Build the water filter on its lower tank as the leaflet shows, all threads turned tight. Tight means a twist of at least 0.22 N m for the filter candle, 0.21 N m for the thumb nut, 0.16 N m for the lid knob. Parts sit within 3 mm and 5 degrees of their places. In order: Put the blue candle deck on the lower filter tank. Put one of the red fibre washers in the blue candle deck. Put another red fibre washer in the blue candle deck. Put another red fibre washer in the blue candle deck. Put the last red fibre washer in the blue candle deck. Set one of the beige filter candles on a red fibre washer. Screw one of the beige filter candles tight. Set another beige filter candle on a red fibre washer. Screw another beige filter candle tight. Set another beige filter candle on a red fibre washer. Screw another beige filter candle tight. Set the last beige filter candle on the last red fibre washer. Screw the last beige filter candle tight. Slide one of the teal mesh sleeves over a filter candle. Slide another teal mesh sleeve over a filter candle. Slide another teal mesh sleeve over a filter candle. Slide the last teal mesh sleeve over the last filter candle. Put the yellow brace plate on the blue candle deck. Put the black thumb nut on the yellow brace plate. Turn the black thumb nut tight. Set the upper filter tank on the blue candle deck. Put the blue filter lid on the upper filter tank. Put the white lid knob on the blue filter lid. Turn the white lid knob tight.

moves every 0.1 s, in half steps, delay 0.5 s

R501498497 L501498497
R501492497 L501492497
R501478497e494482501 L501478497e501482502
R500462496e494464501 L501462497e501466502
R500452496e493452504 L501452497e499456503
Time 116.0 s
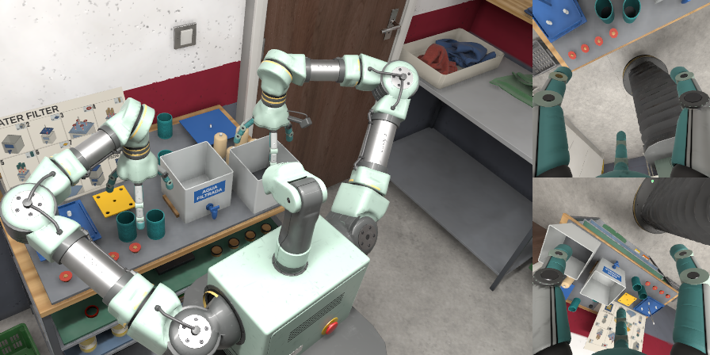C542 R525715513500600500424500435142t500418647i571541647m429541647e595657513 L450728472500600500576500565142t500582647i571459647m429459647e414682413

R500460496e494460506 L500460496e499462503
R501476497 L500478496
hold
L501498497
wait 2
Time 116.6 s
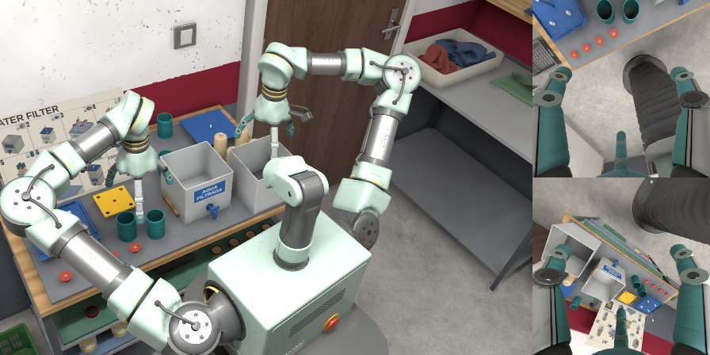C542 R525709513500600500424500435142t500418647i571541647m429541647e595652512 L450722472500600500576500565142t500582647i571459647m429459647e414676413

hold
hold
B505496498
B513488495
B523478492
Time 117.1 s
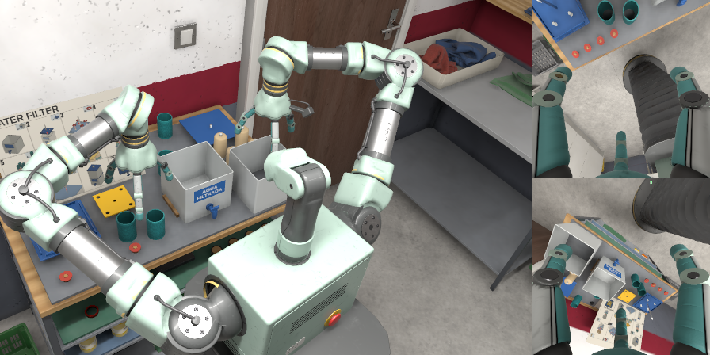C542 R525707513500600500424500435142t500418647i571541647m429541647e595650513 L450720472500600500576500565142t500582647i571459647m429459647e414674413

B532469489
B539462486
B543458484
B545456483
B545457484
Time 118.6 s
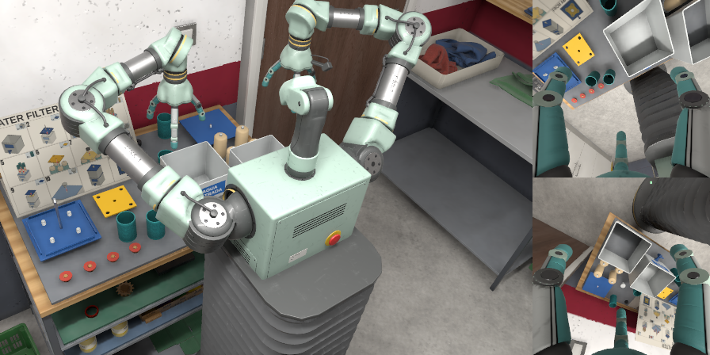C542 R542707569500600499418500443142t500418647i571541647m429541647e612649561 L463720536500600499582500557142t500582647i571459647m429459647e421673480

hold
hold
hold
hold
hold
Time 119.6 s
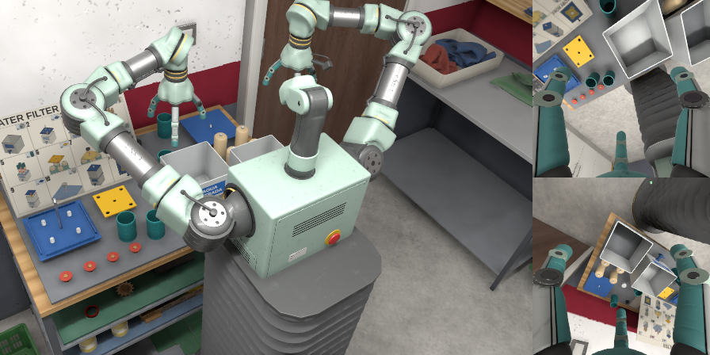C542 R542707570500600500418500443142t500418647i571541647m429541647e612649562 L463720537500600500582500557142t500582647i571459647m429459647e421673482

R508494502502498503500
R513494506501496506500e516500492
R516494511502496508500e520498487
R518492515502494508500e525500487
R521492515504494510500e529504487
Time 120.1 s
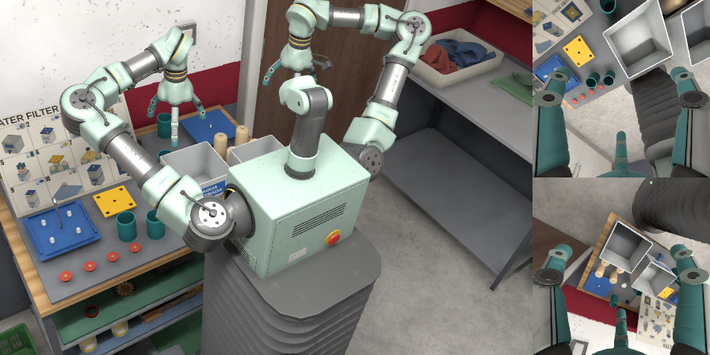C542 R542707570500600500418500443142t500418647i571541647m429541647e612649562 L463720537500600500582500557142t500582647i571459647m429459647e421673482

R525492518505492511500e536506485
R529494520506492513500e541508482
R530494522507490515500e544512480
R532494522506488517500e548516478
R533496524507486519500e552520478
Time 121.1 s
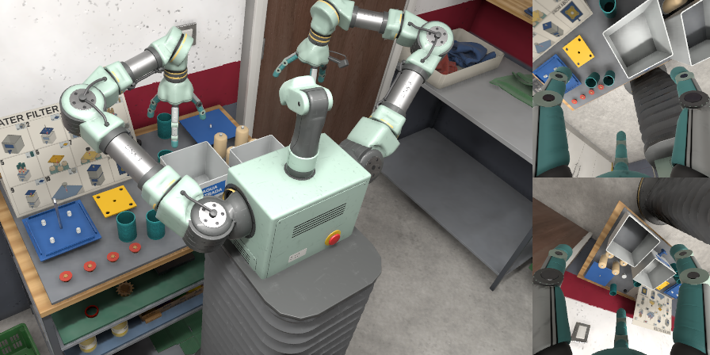C542 R551705578485599504425491435142t500418647i571541647m429541647e627652556 L463720537500600500582500557142t500582647i571459647m429459647e421674482

R525510522515476528500e552554482
R520514521516474530500e549560484
R511516519520474532500e544566487
R503516520523472533500e539576495
R492518517525470534500e531576500
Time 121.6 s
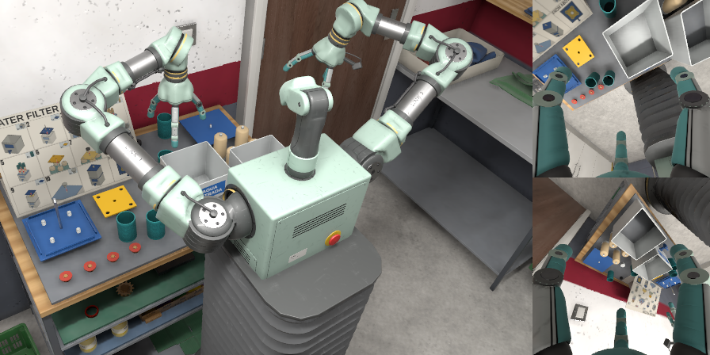C542 R557705584468595507435484426142t500418647i571541647m429541647e641660550 L463720537500600500582500557142t500582647i571459647m429459647e421674482

R482518516528468534500e521580508
R470518512529468536500e514582512
R459516509531466535500
R449516505535464535500
R442516500542462531500
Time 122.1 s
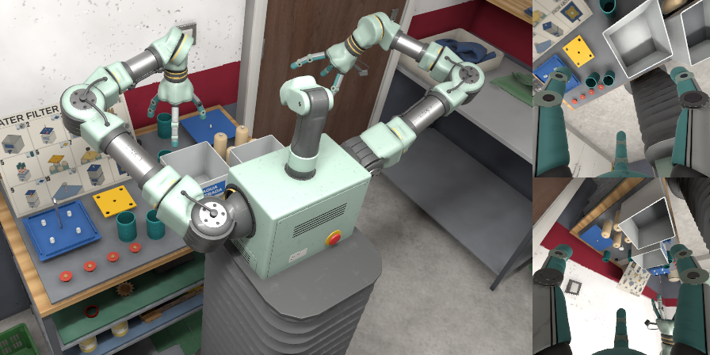C542 R561709590443581510458481411142t500418647i571541647m429541647e652675546 L463719537500600500582500557142t500582647i571459647m429459647e421673482

R440520494550456524500
R443524488555452513500e469576545 Le502502503
R450532484560448503500e465566547
R455532480564446498500e463546543
R458536477565442495500e462536542
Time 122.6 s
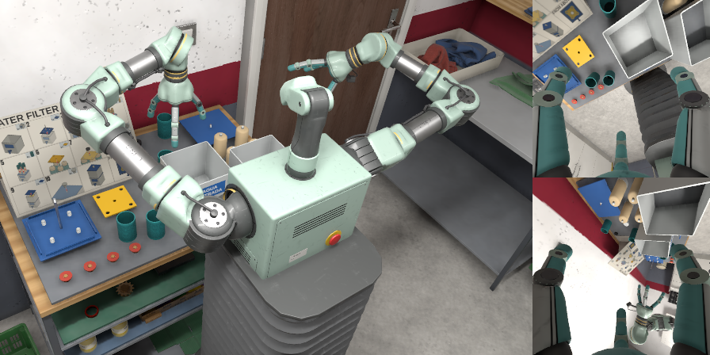C542 R553712594420560508487495401142t500418647i571541647m429541647e656693549 L463720537500600500582500557142t500582647i571459647m429459647e421674482

R459534476565442495500e459526541 L500498496
R459532476567440494500e458518542
R461530475567440494500e457510540
R460528473567438494500e452508541
R460526473565436495500e454504540
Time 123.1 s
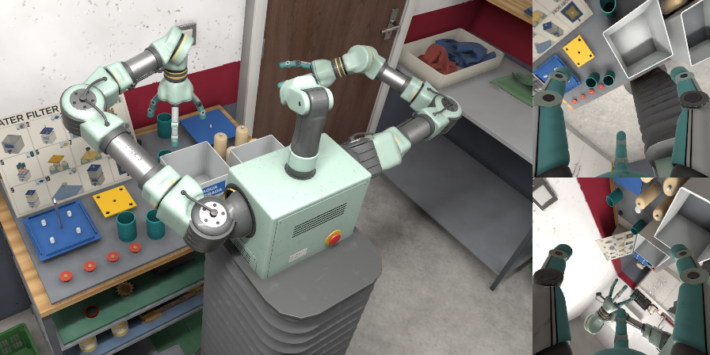C542 R540719592413550499523537410142t500418647i571541647m429541647e650707557 L463719537500600500582500557142t500582647i571459647m429459647e421674482

R463526474565434495500e451494539
R466526474563434496500e450490537
R469522477561434496500e447486537
R473522479558432495500e451480535
R479520480557432493500e450472533
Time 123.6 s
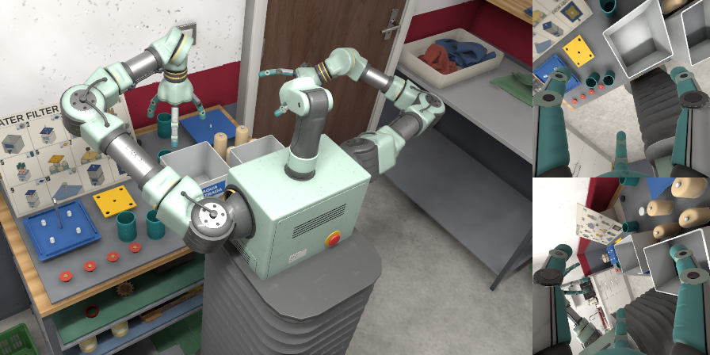C542 R532727587419557486557570458142t500418647i571541647m429541647e641711566 L463720537500600500582500557142t500582647i571459647m429459647e421674482

R482520483554434493500e450466530 Le502500503
R489516486550434490500e450460526
R494514490548436490500e451458523
R499512494545436489500e458456519
R501510497542438488500e458454516
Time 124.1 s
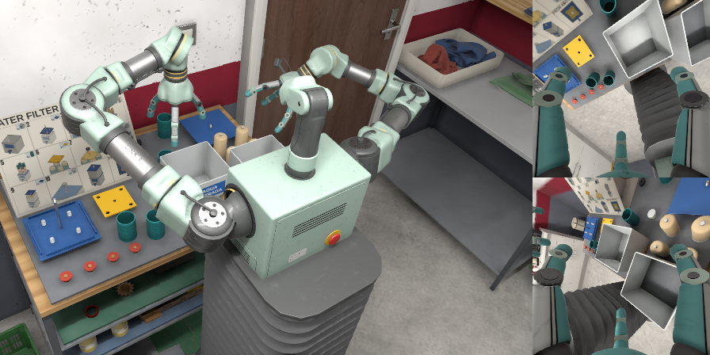C542 R524733581431569477563573527142t500418647i571541647m429541647e631708573 L463719537500600500582500557142t500582647i571459647m429459647e421674482

R505506501539438488500e459450513
R509504504537442487500e461448510
R513502506534444486500e466452506
R517498508531446486500e467452504
R519496512528450485500e472452501
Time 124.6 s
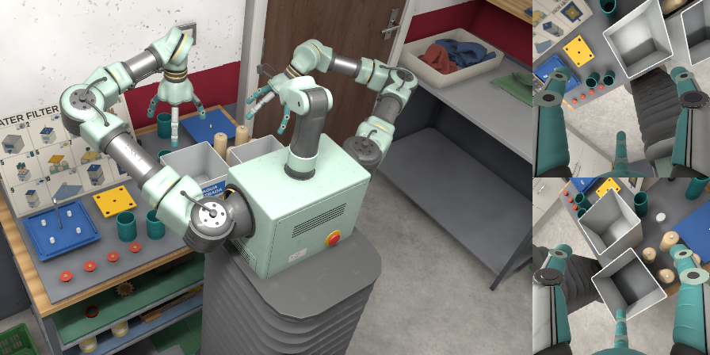C542 R523738579449582476539548579142t500418647i571541647m429541647e621699578 L463720537500600500582500557142t500582647i571459647m429459647e421674482

R519492512526452484500e471450499
R520490514523456484500e473454498
R520488514521458485500e476456496
R523488514519462486500e480458494
R523488514517466485500e481460493
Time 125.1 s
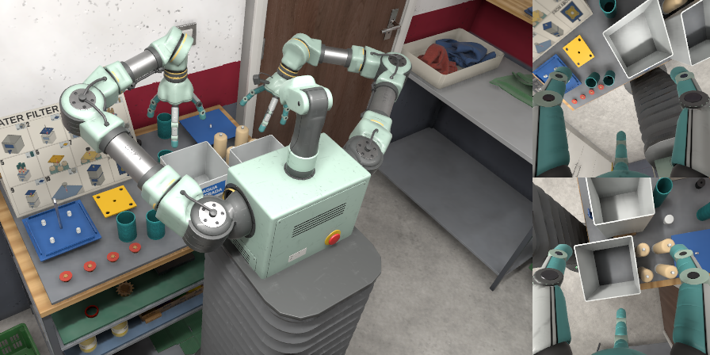C542 R525740581467593481501520598142t500418647i571541647m429541647e614688580 L463720537500600500582500557142t500582647i571459647m429459647e421673482

R523486514515470486500e481462493
R521486511512474486500e484468493
R520486509510476489500e487472494
R517488508508480490500e487476494
R515488509508482490500
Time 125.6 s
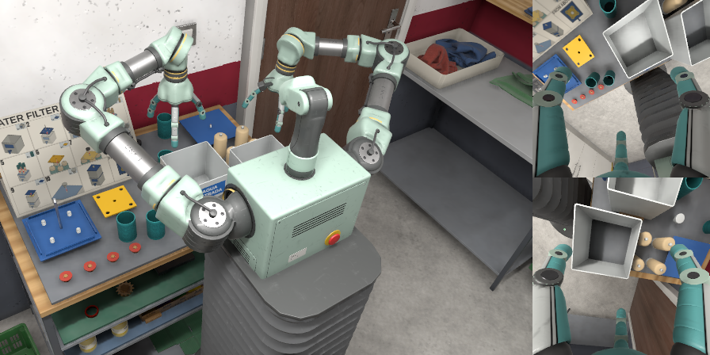C542 R531739585484598490468505595142t500418647i571541647m429541647e610678579 L463720537500600500582500557142t500582647i571459647m429459647e421673482

R513488506506486491500
R512490504505488492500
R508492502504492495500
R505494501
R502494499502498499500
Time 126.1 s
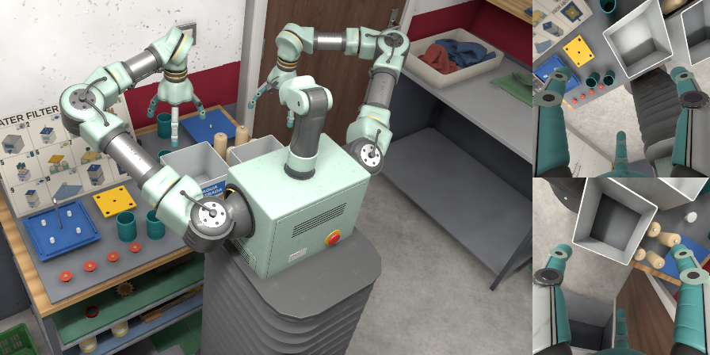C542 R536736589494600496450500586142t500418647i571541647m429541647e608671577 L463719537500600500582500557142t500582647i571459647m429459647e421673482

R501496497
hold
hold
hold
hold
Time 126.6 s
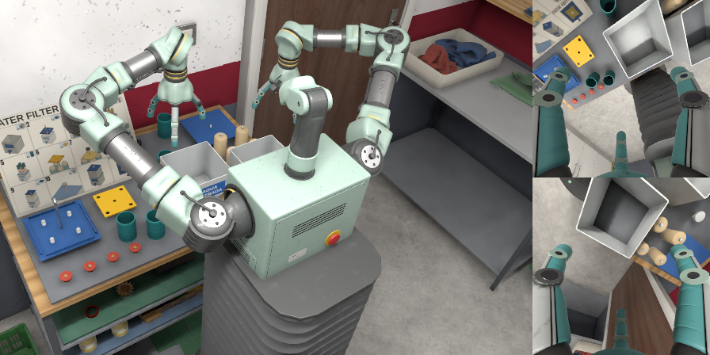C542 R538735590500600500442500582142t500418647i571541647m429541647e607668576 L463719537500600500582500557142t500582647i571459647m429459647e421673482

R499496494
R499494494
hold
hold
hold
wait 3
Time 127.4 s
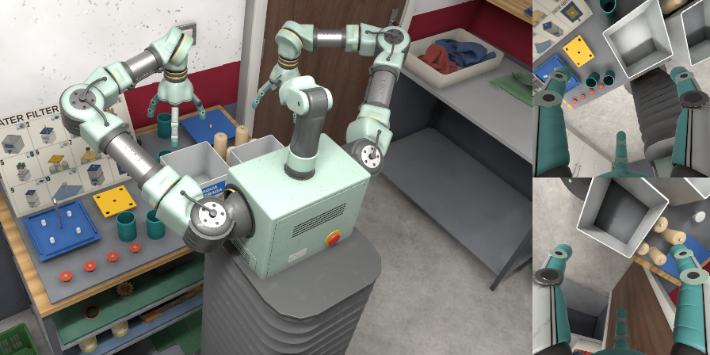C542 R538735590500600500442500582142t500418647i571541647m429541647e607668576 L463719537500600500582500557142t500582647i571459647m429459647e421673482

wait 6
Rt500505500i496498500m504498500 L473512486500502500500t500495500i495503500m505503500
L445528475500506500500t500488500i489506500m511506500
Ri496498500m504498500 L414544463500508500500t500488500i490506500m510506500
Rt500502501i497498501m503498501 L400552458500508500500t500490500i491505500m509505500
Rt500514503i481489504m519489504 L391556456500510500500t500494500i491506500m510505500
Rt500502501i496497501m504497501 L391558456500510500500t500495500i490506500m510506500
R502498496t500514502i481489502m519489502 L393556455500510500500t500495500i490505500m509506500
Rt500494498i509505497m491505497 L394556457500510500500t500494500i490505500m509506500
L392556458500510500500t500493500i490506500m510506500
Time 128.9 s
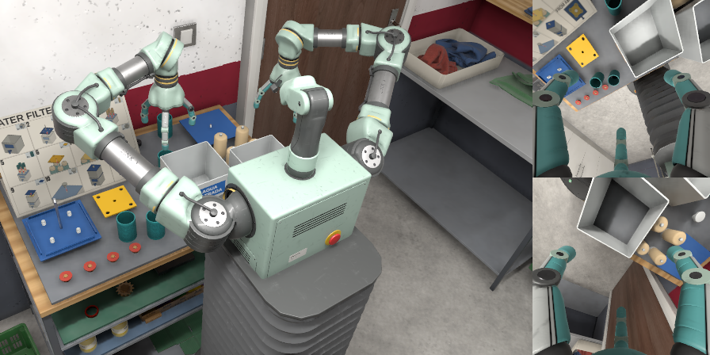C542 R538735590500600500442500582139t500423647i567539647m433539647e607668576 L457723535500600500584500555131t500574647i563463647m437463647e416676476

Rt500491497 L392558458501510502500t500492500i490506500m510505500
L391558456501510502500t500491500i490506496m510506496
L391556456501510502500t500491500i490506492m510506492
L391556456500510500500t500491500i489506488m510506489
L394556457500510500500t500491498i490506489m510506489
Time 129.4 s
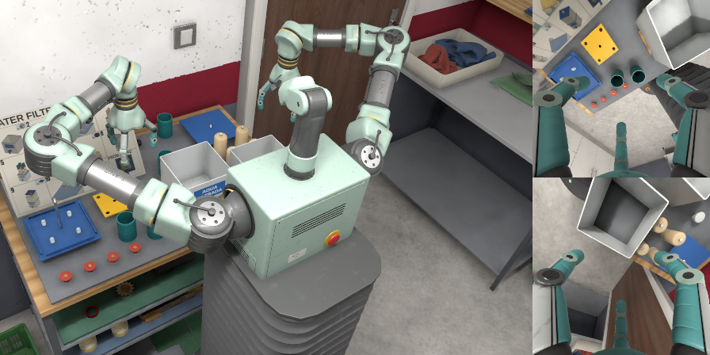C542 R538735590500600500442500582109t500434649i552530650m448530650e607668576 L431737525501600500588500548100t500562647i548472647m451472647e407684459

L395556459500510500500t500488492i491505493m510505493
L398554459501508502500t500488489i491505497m509505497
L411546465501508502500t500488488i495503499m506503499
L430536470499506503500t500490493i495503500m505503500
L460520480t500492496i496503500m505503499
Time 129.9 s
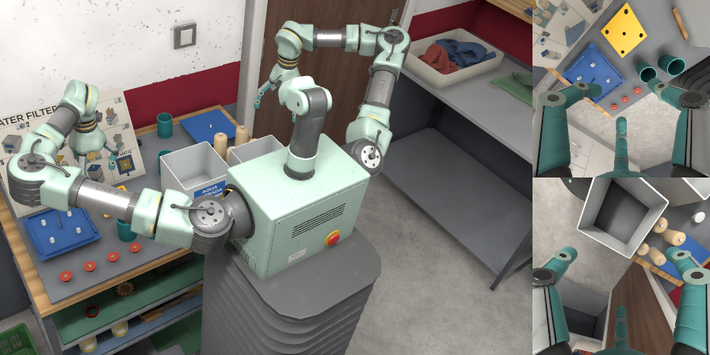C542 R538734590500600500442500582134t500425646i565537647m435537647e607668576 L406751515501600500591500541066t500549647i532482640m468482640e403692444

Lt500494499
L499498498t500495500m502501500
Lt500495500
Lt500497499i498501499m501501499
Lt500494497i493504496m507504496
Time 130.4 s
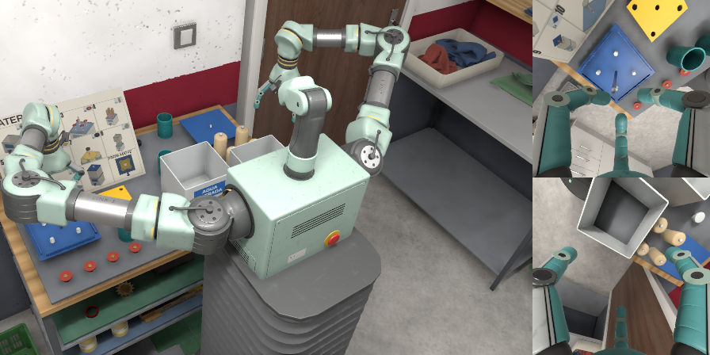C542 R538734590500600500442500582134t500425646i565537647m435537647e607668576 L384762507501600500594499534037t500531634i521488633m479488633e401698438

Lt500499499i497501499m503502499
R502498499 L504496500t500495498i494503496m507504496
R503498501 L506494499t500500502i504498502m496498502
hold
L503494498i505497503
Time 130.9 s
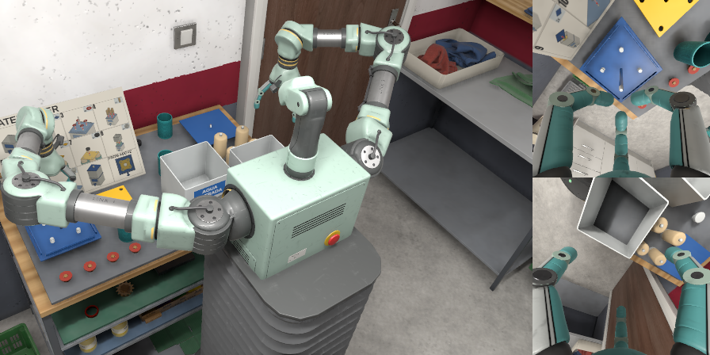C542 R538734590500600500442500582134t500425646i565537647m435537647e607668576 L382764506500600499594500534026t500523633i518490633m483490633e401698438

hold
hold
hold
L501518502
L499538503t500496500i496502500m503502500
